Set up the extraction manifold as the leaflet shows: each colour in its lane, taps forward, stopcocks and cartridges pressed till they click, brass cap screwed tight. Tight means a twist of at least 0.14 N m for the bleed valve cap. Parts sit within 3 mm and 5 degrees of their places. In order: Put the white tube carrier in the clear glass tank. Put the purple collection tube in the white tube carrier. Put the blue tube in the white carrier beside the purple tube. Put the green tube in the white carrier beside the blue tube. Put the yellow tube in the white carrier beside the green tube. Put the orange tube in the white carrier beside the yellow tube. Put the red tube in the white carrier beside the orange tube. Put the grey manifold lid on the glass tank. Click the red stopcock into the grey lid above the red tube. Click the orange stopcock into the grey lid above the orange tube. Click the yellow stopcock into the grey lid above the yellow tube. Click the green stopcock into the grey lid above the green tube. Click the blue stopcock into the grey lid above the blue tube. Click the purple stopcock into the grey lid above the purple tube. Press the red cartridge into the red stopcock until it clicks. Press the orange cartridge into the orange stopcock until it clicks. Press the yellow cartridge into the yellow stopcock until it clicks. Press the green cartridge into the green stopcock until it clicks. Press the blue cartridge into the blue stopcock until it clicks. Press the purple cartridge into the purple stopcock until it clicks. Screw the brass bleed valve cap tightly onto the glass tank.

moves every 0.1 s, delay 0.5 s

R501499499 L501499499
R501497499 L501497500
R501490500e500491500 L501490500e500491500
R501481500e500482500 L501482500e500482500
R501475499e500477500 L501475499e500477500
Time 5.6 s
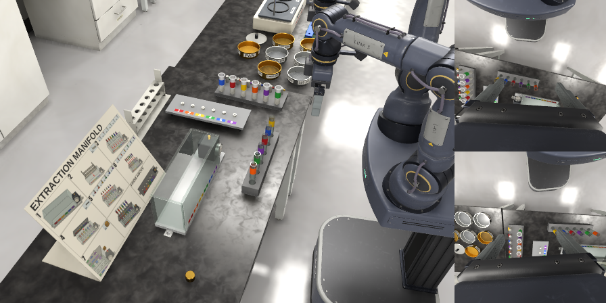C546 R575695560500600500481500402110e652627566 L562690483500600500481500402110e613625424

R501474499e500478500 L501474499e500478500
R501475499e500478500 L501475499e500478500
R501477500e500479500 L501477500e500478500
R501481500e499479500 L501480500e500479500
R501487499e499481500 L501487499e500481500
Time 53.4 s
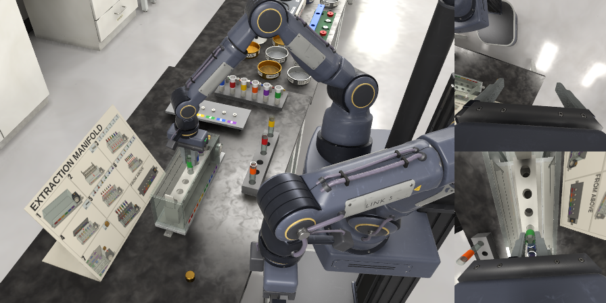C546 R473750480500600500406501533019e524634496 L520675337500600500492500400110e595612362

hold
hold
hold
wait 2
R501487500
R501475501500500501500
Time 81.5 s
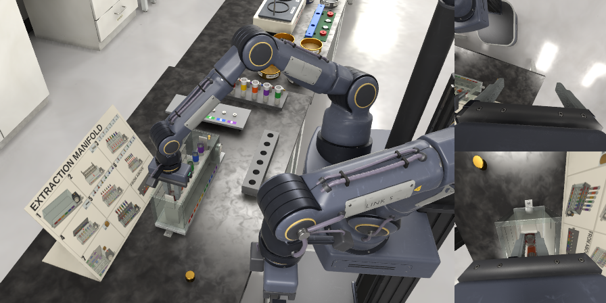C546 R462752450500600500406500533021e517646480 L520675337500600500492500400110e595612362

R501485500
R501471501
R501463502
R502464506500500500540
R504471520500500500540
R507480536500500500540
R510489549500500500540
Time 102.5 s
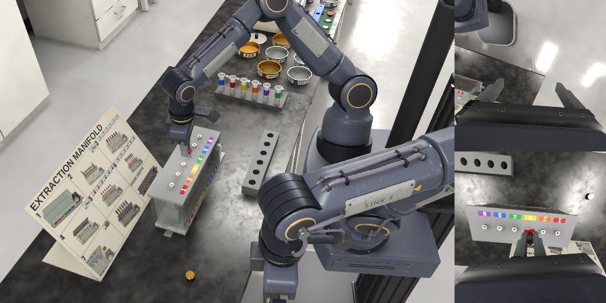C546 R469724463500600500479500402012e524635504 L520675337500600500492500400110e595612362

hold
hold
hold
hold
R501499502
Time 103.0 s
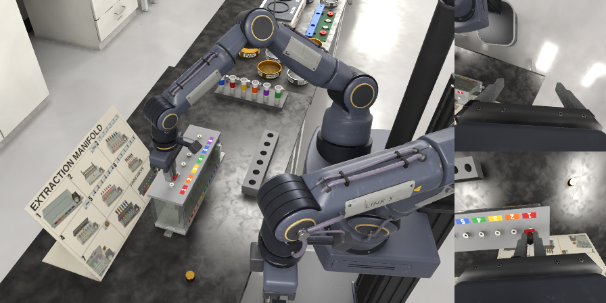C546 R462731449500600500466500406012e519641494 L520675337500600500492500400110e595612362

hold
R501499502
hold
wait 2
R501503501e497505502
R501507500
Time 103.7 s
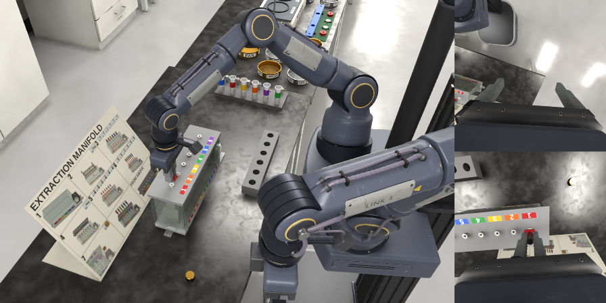C546 R462731450500600500466500406012e519641495 L520675337500600500492500400110e595612362

R501509500
R501507501
R501506501
R501505501
R501503501
R501501501
hold
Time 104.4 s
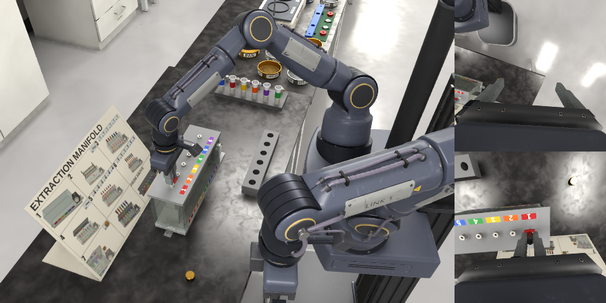C546 R462734450500600500466500406012e518643495 L520675337500600500492500400110e595612362

hold
R501506501
R501511501
hold
R501510501500500499500
R501504501
R501499501
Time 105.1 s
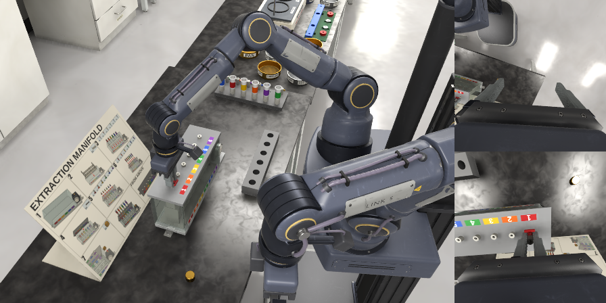C546 R462736450500600500466500406012e517644495 L520675337500600500492500400110e594612362

R501498501
hold
hold
hold
R501498501500499500514
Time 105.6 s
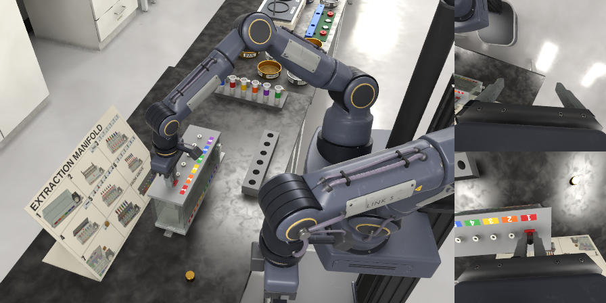C546 R462736450500600500466500406012e517644495 L520675337500600500492500400110e594612362

hold
R501498501500500500500
hold
hold
hold
